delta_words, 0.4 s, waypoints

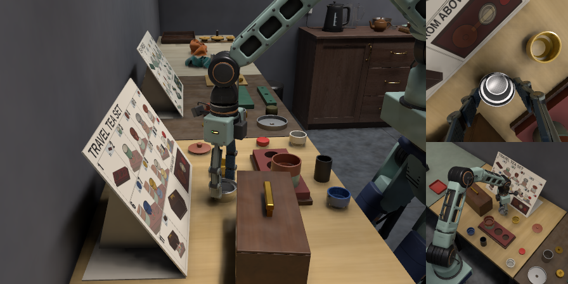R 24 474 770, 0 100 0, 43 0 90, 71. Base. Camera 518, 0 43 90, 100 0 0

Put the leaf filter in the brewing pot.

R up 10 tipleft 1 close 10 B500500500
